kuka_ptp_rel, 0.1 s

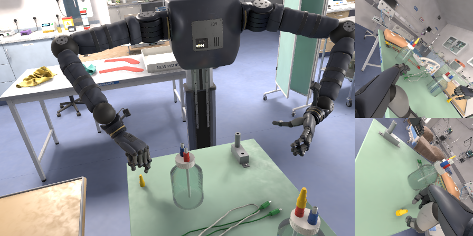R joints 78 77 -115 107 103 -18 -53, 453 -323 76, 19 -5 -98, 48 87 5, 20, tips 15 23 124, 15 71 126, 7 43 74, -10 40 66, -22 39 59. L joints 64 65 -114 100 48 32 93, 463 170 141, -7 -96 -26, -100 7 0, 96, tips 15 30 112, 21 -124 112, 4 -124 114, -13 -125 110, -29 -120 89. Torso joints 771. Base. Camera 1173 -233 652, -87 7 -48, 12 99 -8

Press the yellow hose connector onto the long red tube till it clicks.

R: PTP_REL {A1 -0.07, A2 -0.09, A3 0.02, A4 -0.07, A5 0.03, A6 0.05, A7 -0.02}
